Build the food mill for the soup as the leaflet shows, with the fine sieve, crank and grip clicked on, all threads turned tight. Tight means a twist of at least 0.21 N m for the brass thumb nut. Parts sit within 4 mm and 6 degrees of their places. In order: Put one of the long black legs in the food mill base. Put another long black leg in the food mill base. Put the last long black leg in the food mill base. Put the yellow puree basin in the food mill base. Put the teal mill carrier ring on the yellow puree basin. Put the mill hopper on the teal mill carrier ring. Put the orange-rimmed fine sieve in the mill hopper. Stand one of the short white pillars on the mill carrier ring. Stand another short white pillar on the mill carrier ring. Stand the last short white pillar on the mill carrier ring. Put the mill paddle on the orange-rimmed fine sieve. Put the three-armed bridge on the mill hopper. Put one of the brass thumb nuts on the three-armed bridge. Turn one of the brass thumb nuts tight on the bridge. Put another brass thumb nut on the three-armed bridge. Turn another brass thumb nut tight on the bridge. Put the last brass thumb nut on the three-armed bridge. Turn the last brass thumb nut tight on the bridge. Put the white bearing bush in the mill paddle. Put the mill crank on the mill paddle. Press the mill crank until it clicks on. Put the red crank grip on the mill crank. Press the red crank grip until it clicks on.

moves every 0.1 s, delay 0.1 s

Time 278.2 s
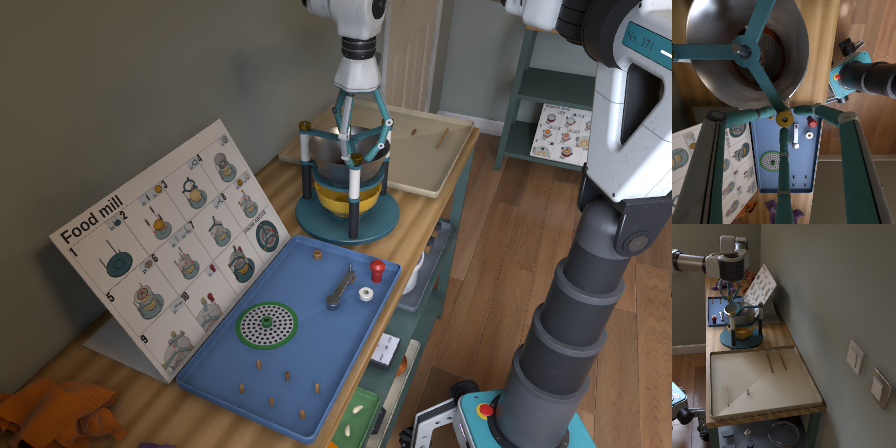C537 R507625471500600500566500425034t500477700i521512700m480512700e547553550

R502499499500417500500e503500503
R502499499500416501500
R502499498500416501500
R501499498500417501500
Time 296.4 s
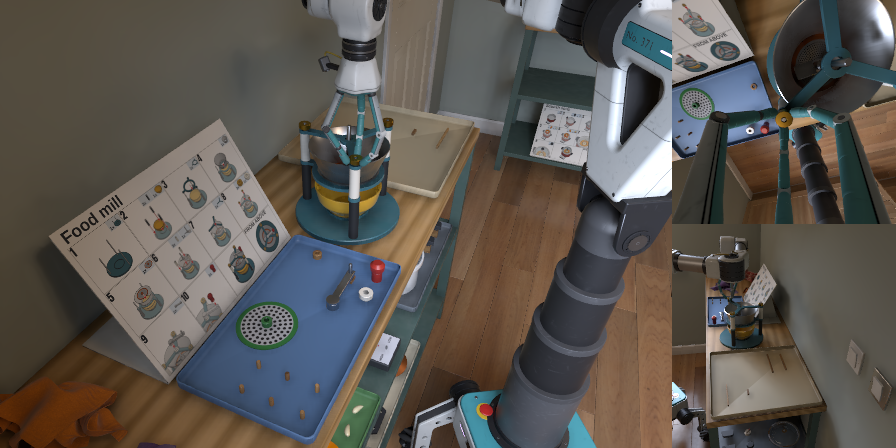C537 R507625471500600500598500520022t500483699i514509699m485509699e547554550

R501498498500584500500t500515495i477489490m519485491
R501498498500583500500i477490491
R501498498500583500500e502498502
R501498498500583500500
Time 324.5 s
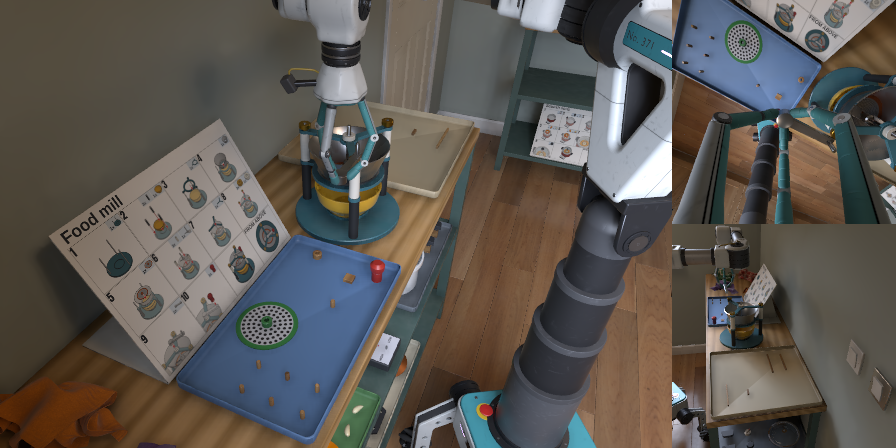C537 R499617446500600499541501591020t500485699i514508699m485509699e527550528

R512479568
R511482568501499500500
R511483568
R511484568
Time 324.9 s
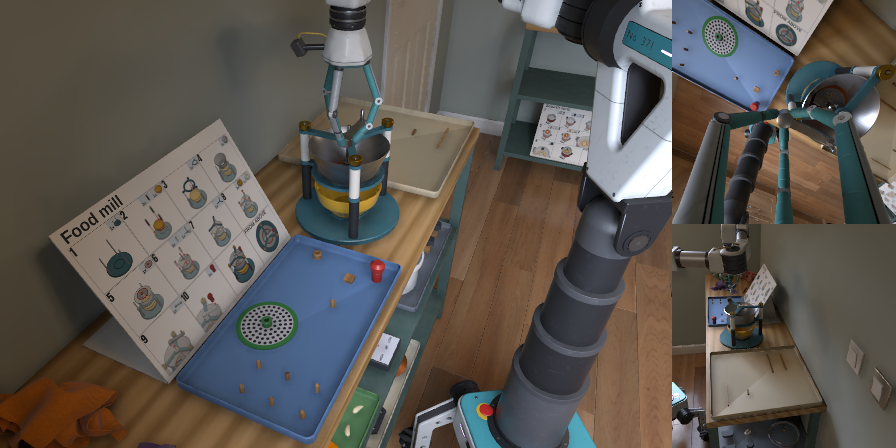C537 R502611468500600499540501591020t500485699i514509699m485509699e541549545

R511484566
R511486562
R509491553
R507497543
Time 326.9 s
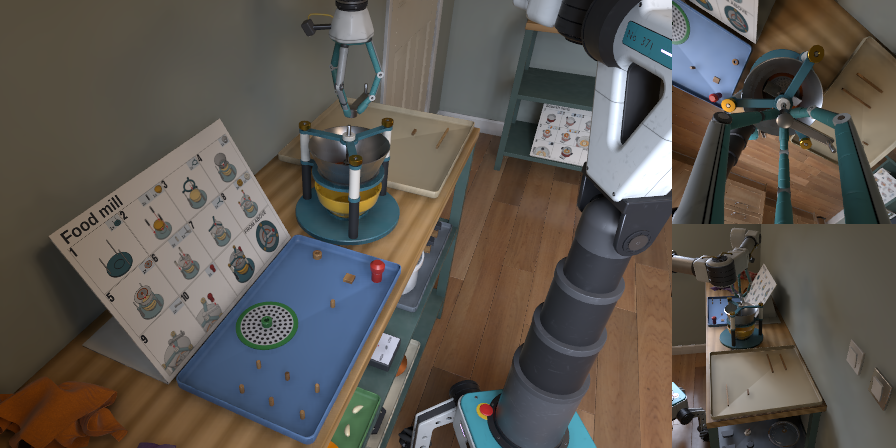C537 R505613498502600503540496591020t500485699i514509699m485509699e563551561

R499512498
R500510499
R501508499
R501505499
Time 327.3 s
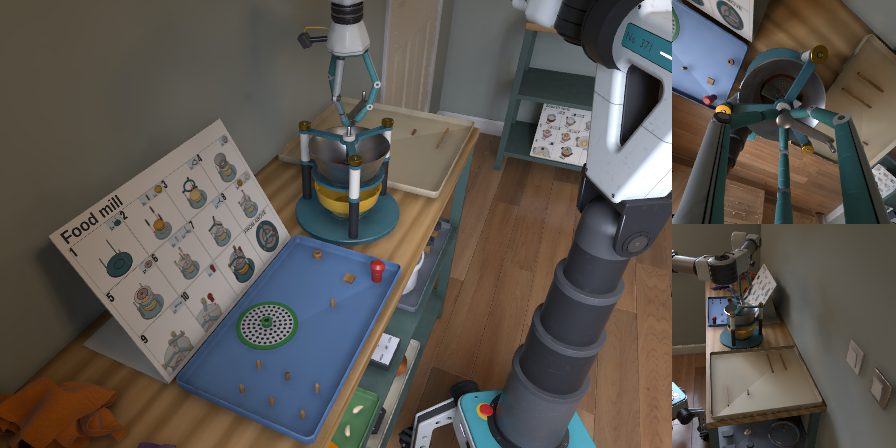C537 R504617498503600505541494591020t500485699i514509699m485509699e561551559

hold
hold
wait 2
R502502499t500510497i483492494m517491494
R502504499
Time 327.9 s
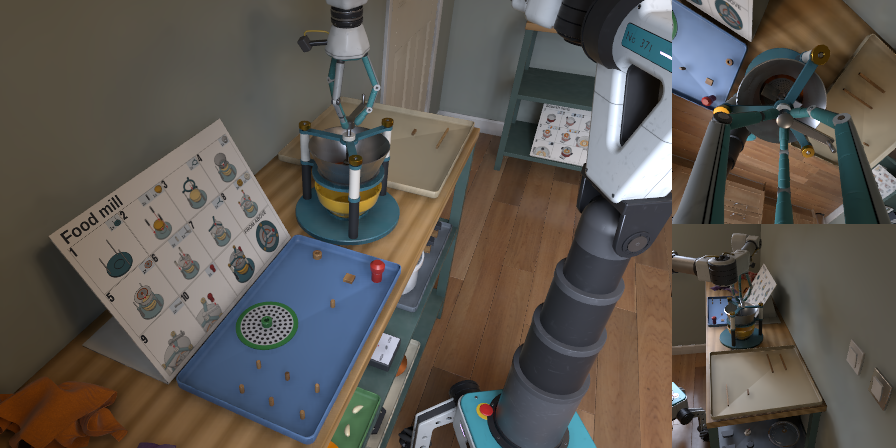C537 R504618498503600505541494591020t500485699i514509699m485509699e561552560

R502506499
R501506499t500507498i487494496m513493496
Rt500502500i496498499m504498499
Rt500499500i501500500m499500500
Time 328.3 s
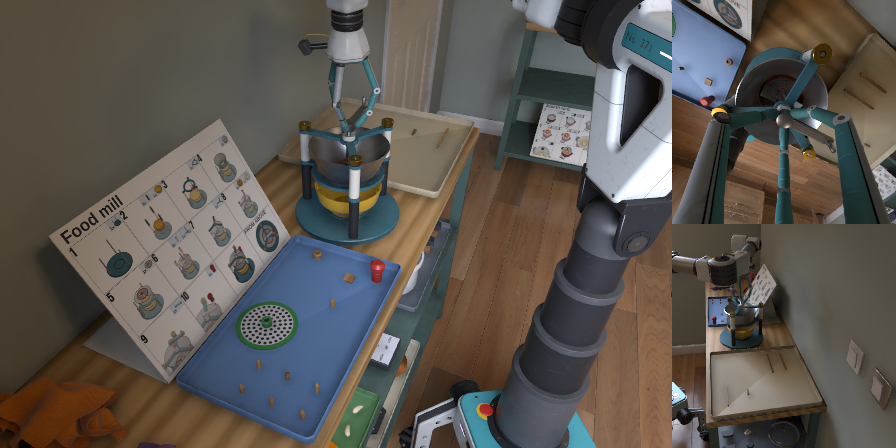C537 R505620498503600505541494591020t500485699i514509699m485509699e561552560

Rt500499500i501500500m499501500
Rt500498500i501501500m499501500
Rt500498500i502501500m498501500
Rt500495500i504502500m496502500
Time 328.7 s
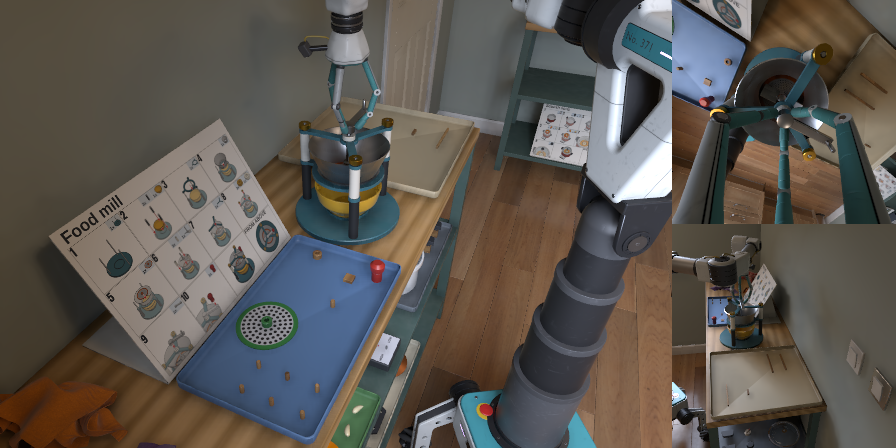C537 R504621498503600505541494591025t500483699i516510700m483510700e561552560

Rt500495500
hold
Rt500498500m500500499
hold
R502494499i501500500
R502490499
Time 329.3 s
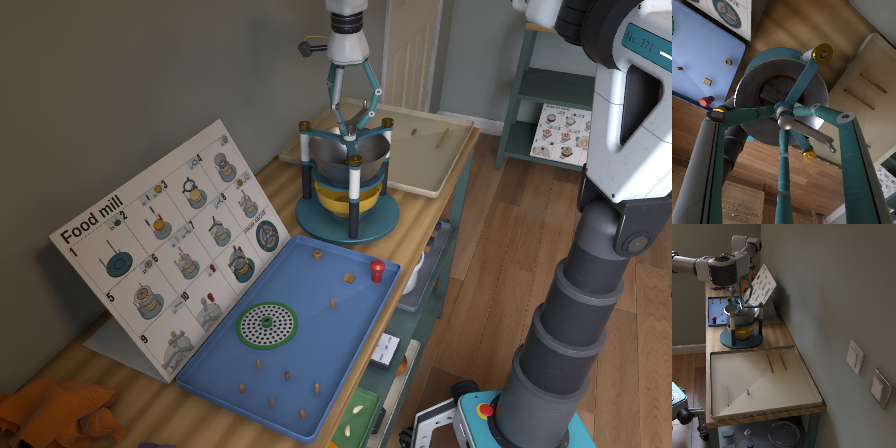C537 R504621498503600505541494591034t500477699i519512700m480512699e561552560

R502486499
R502486499
R502489499
hold
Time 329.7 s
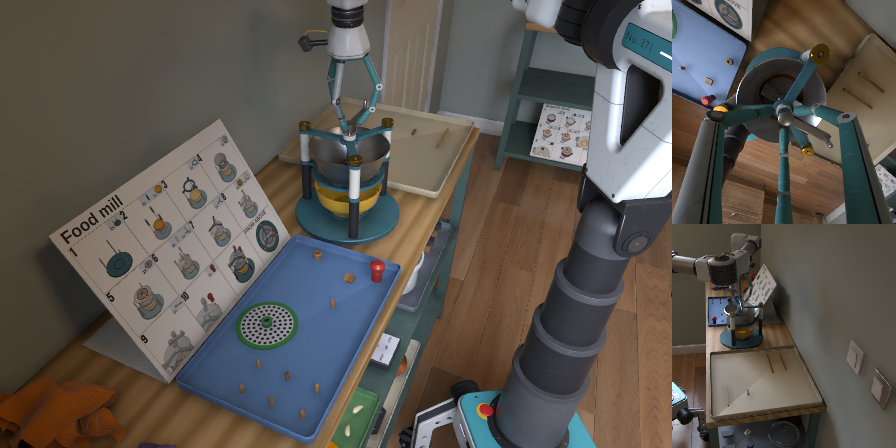C537 R505618498503600505541494591034t500477699i520512700m480512699e561552560

hold
Rt500502500i497498499m501499500
Rt500508500i492495499m506496500
Rt500511501i489494500m509494501
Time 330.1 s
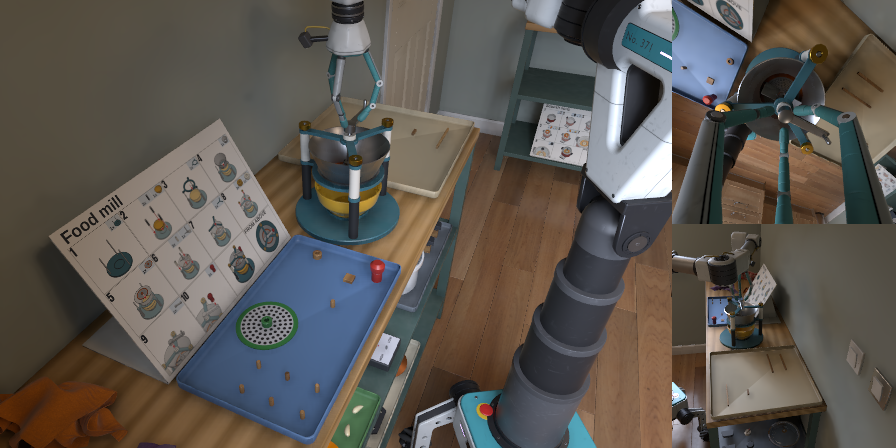C537 R505616498503600505541494591033t500477699i520512700m480512699e561552560

Rt500510500i496498500m509495500
R501499499i496498500m504498500
Rt500503499i497498499m503499499
Rt500506498i491494497m507496497
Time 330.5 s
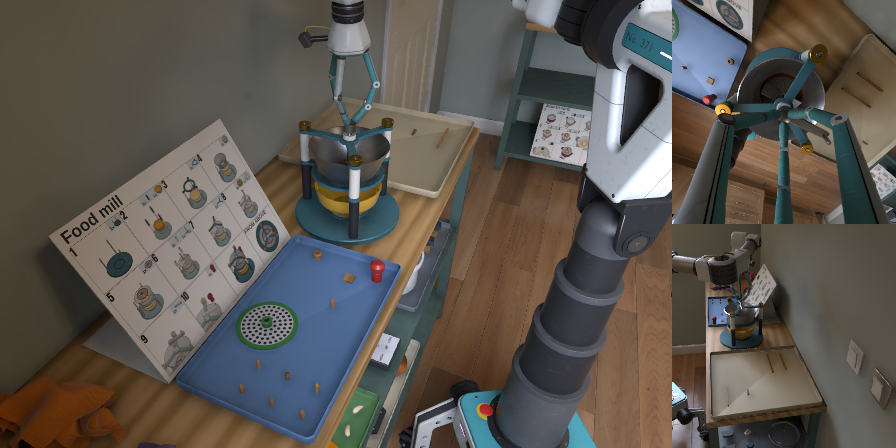C537 R505616498503600505541494591011t500489699i511507699m489506699e561552560

Rt500501500i499499500m501499500
Rt500504499i496497499m505497499
Rt500497501i503502502m498501502
hold
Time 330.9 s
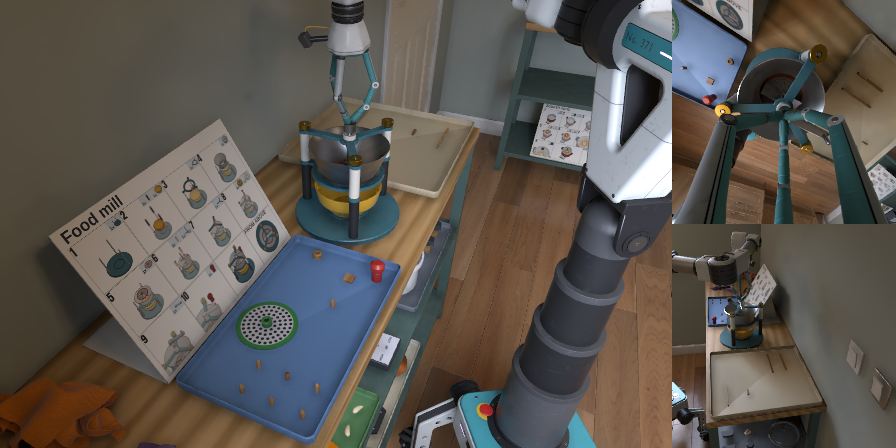C537 R505616498503600505541494591001t500493698i506503698m494504698e561552560

hold
R501503499
R501507499
R501511499
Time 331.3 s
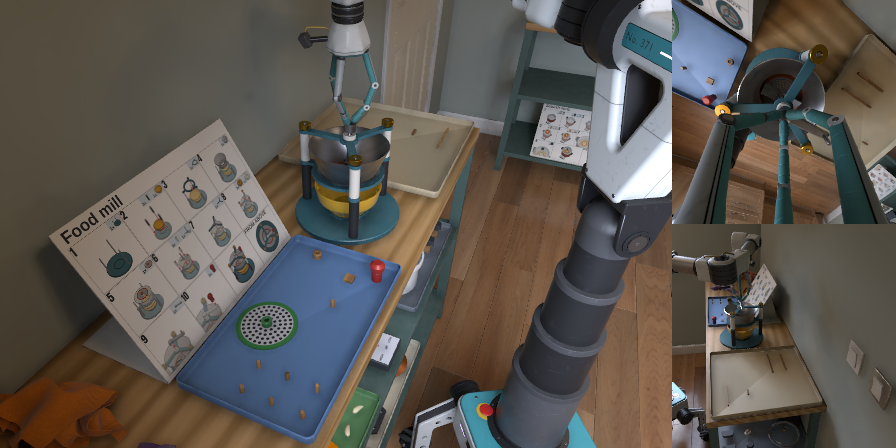C537 R505617498503600505541494591007t500490699i508505700m492505700e561552560

R502513499m499501500
R502516500i501501501
R501518500
R501518501t500501500
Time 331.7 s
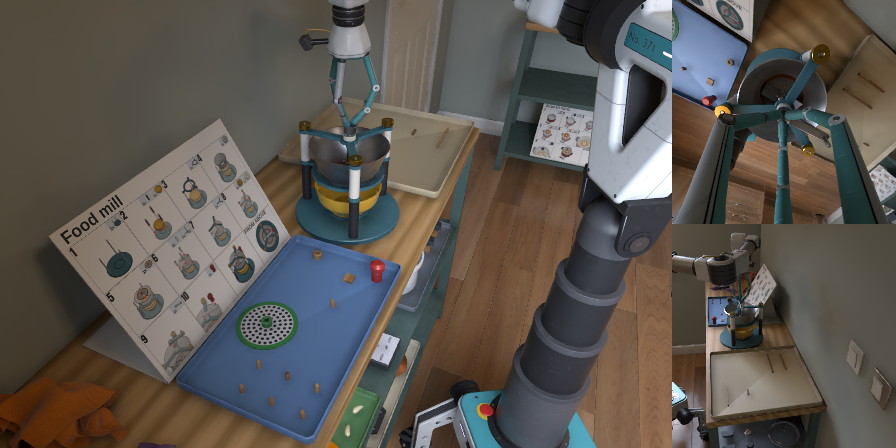C537 R505618497503600505541494591006t500490699i508504697m491504698e561552560

Rt500505498i495498499m505498499
Rt500511496i488494497m513494497
Rt500518493i479489492m521489492
Rt500526488i470483485m531483485
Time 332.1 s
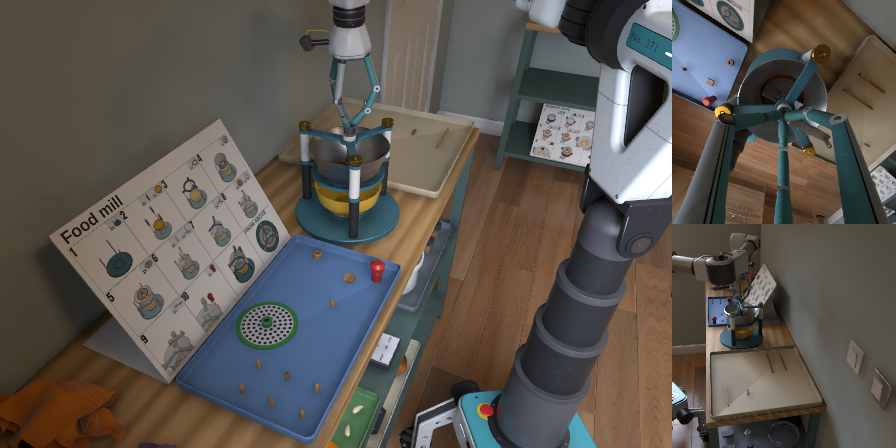C537 R505618497502600505541494591002t500491698i503502695m492505696e561552560

Ri476486487
Rt500523491i477487489m526484489
R501514502t500524490i475486488m528483487
R501511502i475486487
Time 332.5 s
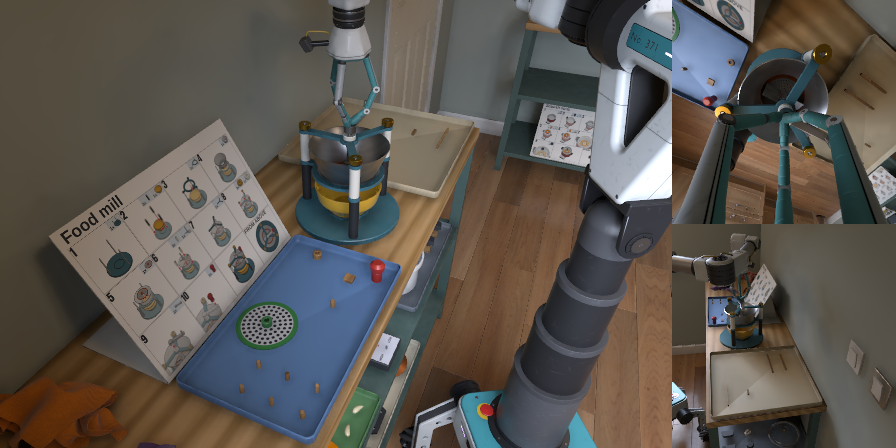C537 R505618497502600505541495591000t500493697i501500694m495504694e561553560

R501507502i476486488
R501503502i476487488m527483487
R501499501t500523490i477487488m527484487
R501495500t500517493i483491493m520488492
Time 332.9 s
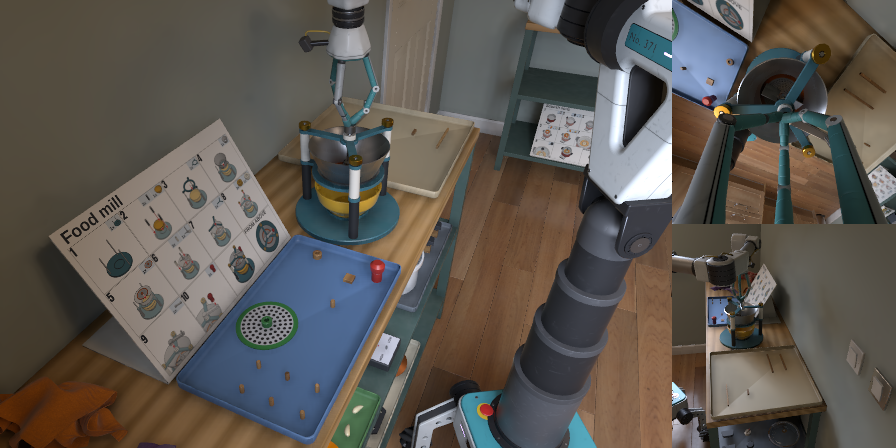C537 R505618498503600505541494591000t500493697i501500694m495503695e562553560

R502492500t500503499i499500500m505497500
R502483500t500492502i510507504m492504503
R503475497t500493502i510507504m492504503
R506471483t500489502i512508503m489506502
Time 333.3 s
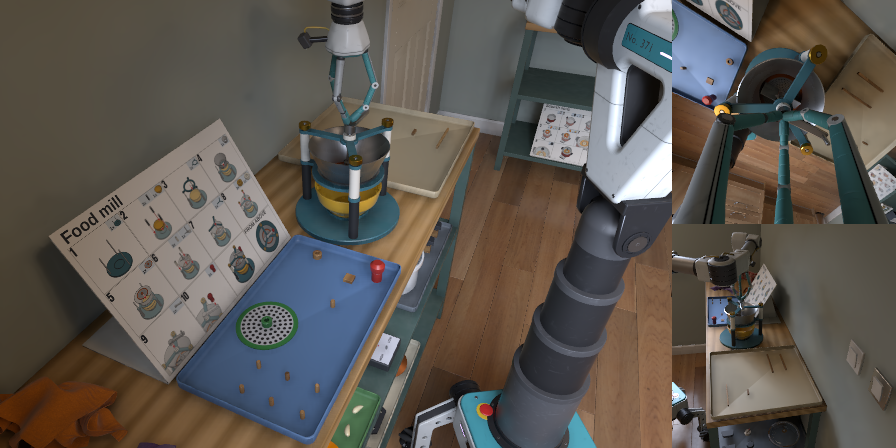C537 R505616498504600505541494591006t500489698i507504697m492505698e561552560

R509473466t500487501i512508501m488507501
R513486450499500501500t500487500i512507500m488507500e476492484
R515502439
R517514433
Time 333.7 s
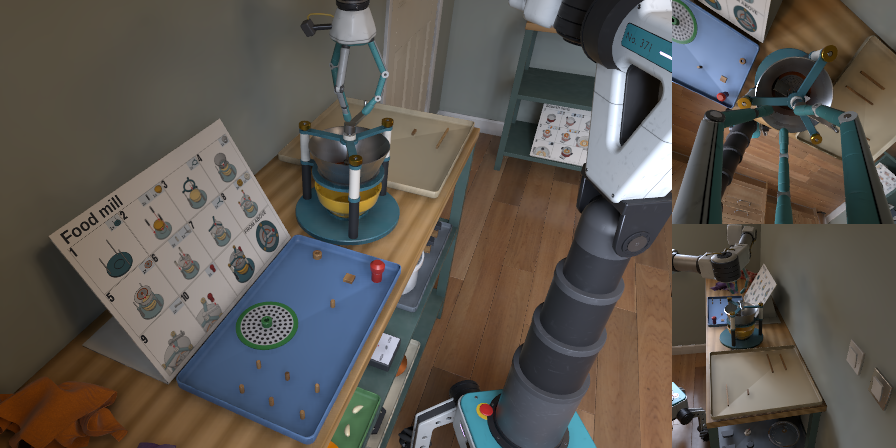C537 R507609488503600505541494591040t500473700i523513699m477513699e556550557

R518520430498500501500
R518525431
R518529432
R517535436498500501500
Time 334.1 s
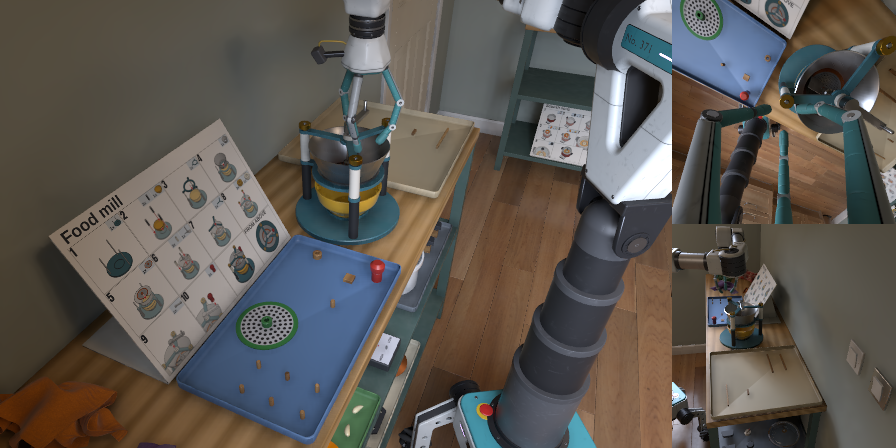C537 R512616467502600504541496591044t500472699i525514699m475514699e544550547

R516541440498500501500
R514549447497500501500e473521467
R513556454e478524472
R511560464
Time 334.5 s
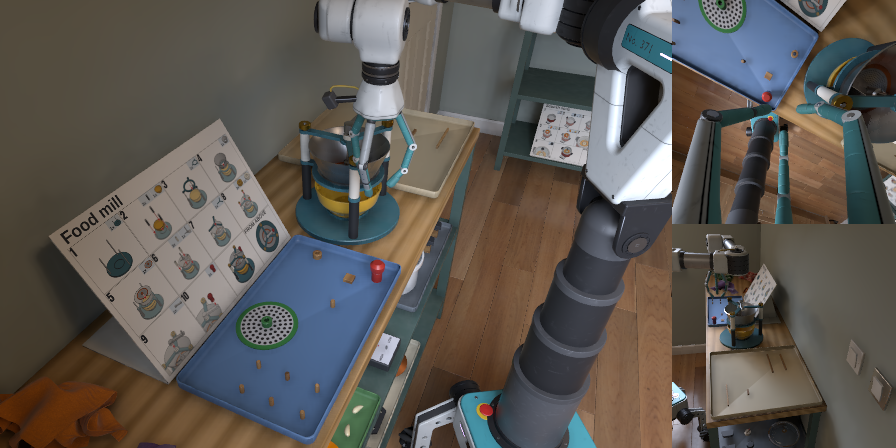C537 R516629449501600502541497591044t500472699i525514699m475514699e532554535

R509562473498500501500
R506557482
R504550489
R503539494
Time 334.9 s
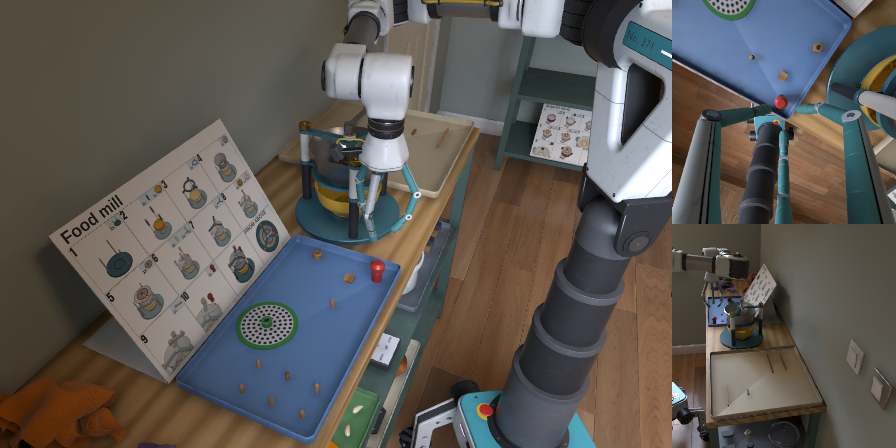C537 R518648440501600501541499591044t500472699i525514699m475514699e527563527

R502528497499500501500
R501516498
R502508499
hold
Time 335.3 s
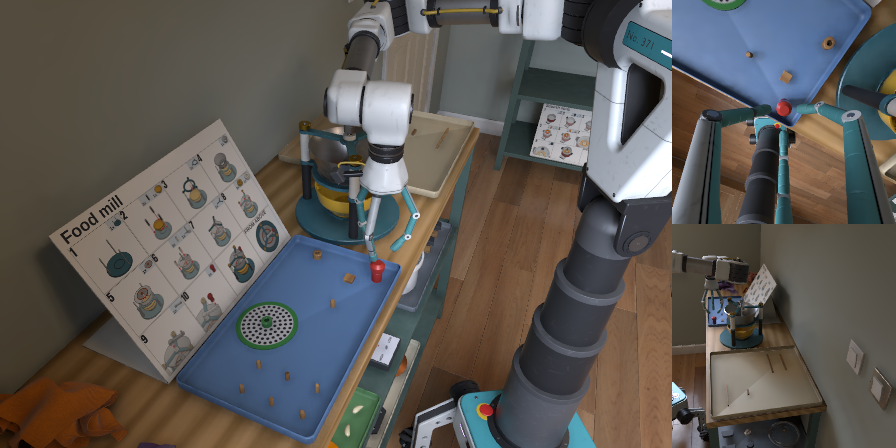C537 R519657439500600500541500591044t500472699i525514699m475514699e527569526

hold
hold
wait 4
R500507499
R500515499
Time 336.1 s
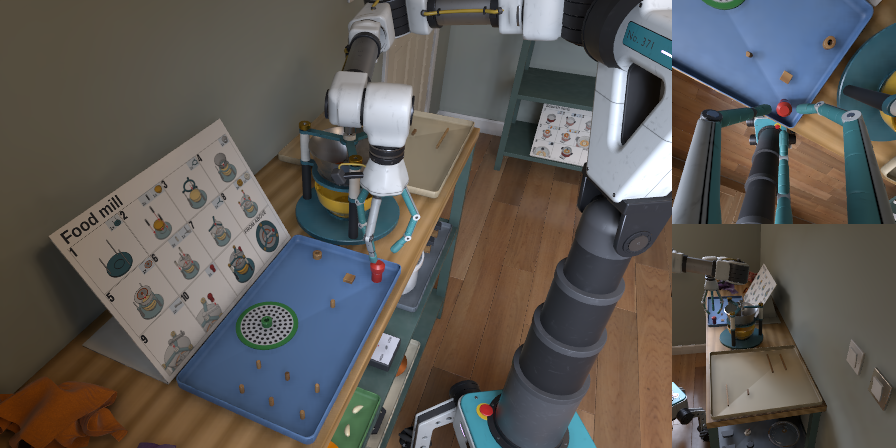C537 R519657439500600500541500591044t500472699i525514699m475514699e527569526

R501524500
R501527500
R501524499
R501518499e501506500
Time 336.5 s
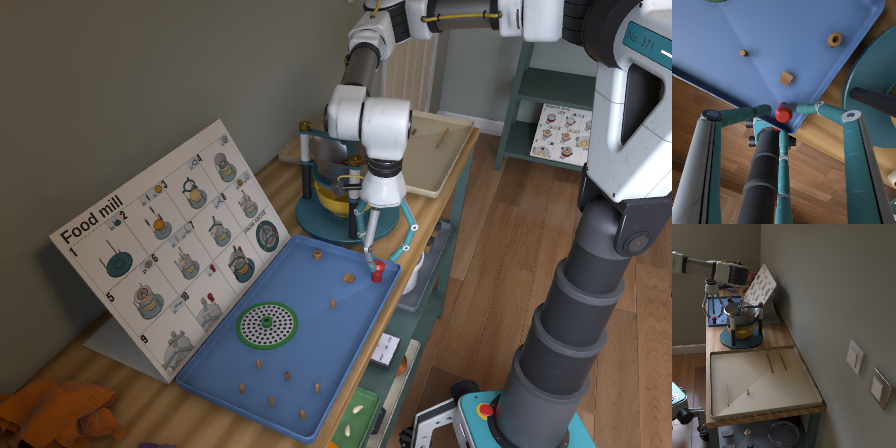C537 R519665440500600500541500591044t500472699i525514699m475514699e527572526

R501511499
hold
hold
Rt500502500i498499500m502499500
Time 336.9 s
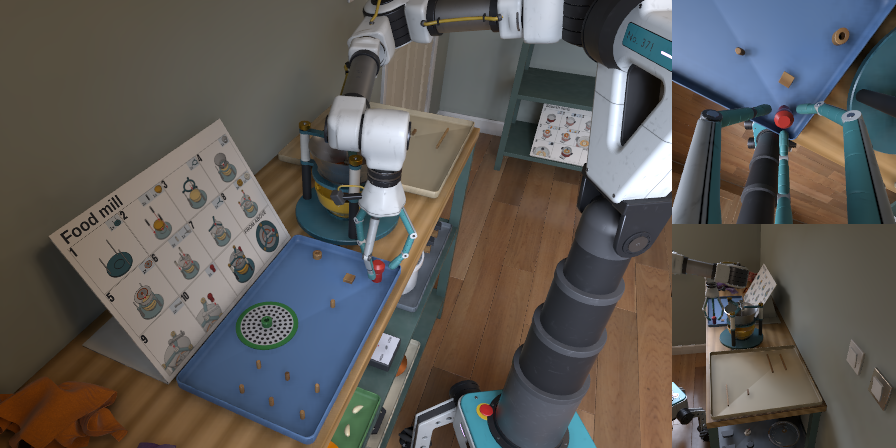C537 R519668440500600500541500591044t500472699i525514699m475514699e527574525

Rt500508500i493496500m507496500
Rt500511500i490495500m510495500
Rt500503499i495498499m504498499
Rt500501500i499500500m500500501
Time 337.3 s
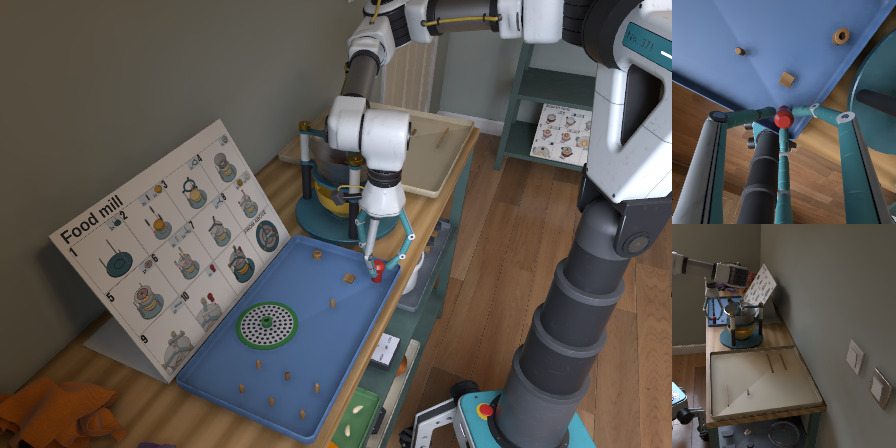C537 R519669440500600500541500591028t500480699i518510699m482510699e527574525

Rt500504499i496498499m504498499
Rt500509498i491494497m510494497
Rt500509498i490493497m511494497
Ri490494497m510494497
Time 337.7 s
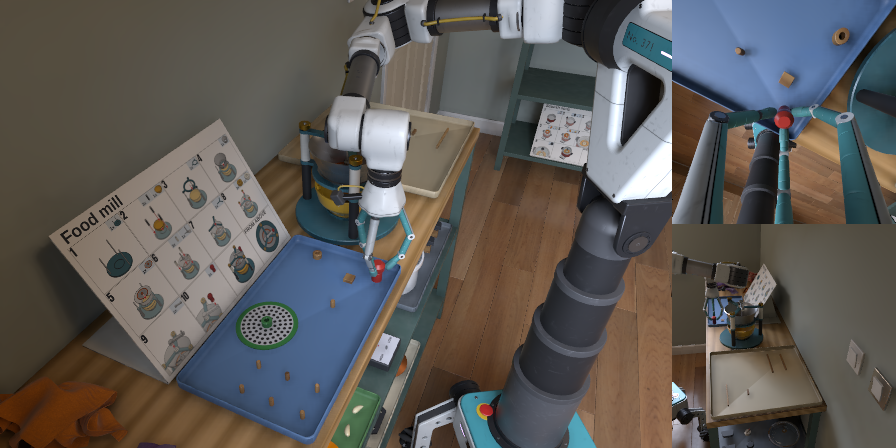C537 R519669440500600500541500591026t500481699i517510699m483510699e527574525

hold
Rt500507498
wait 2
R501488499
R501475499
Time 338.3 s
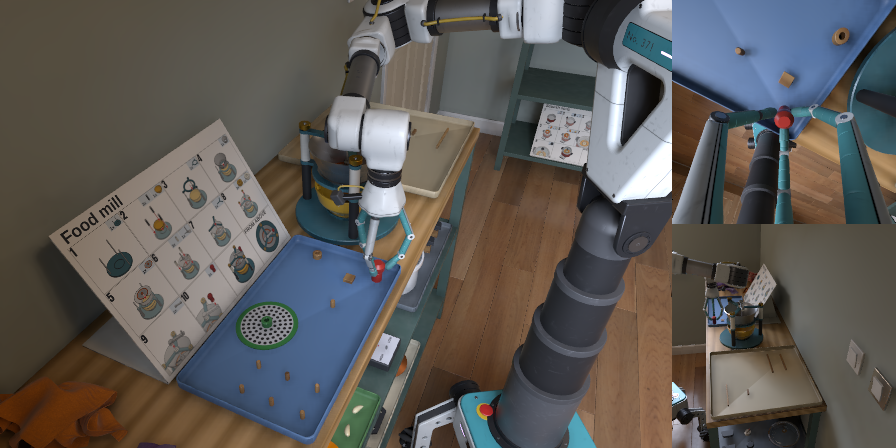C537 R519669440500600500541500591025t500482699i516510699m483510699e527574525

R501457500
R501444502
R501433507
R501428512
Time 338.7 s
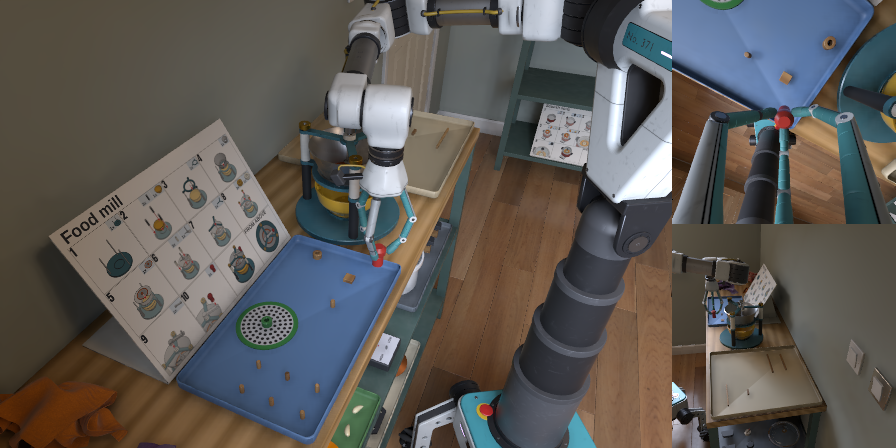C537 R518656440500600500541500591025t500482699i516510699m483510699e527569526

R501427520e514465524
R500429527e520466530
R500433536e527467536
R500438543
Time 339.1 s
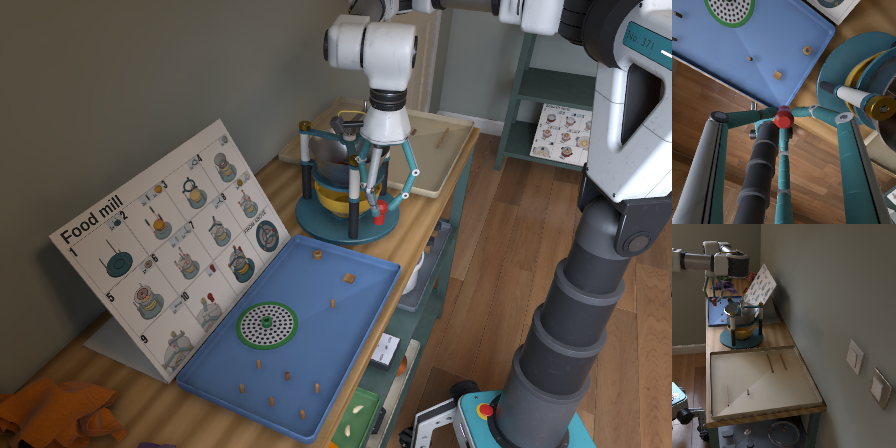C537 R518633447500600500541501591025t500482699i516510699m483510699e530559533

R500445551
R500451557
R499458563i490495497m509493497
R499464566
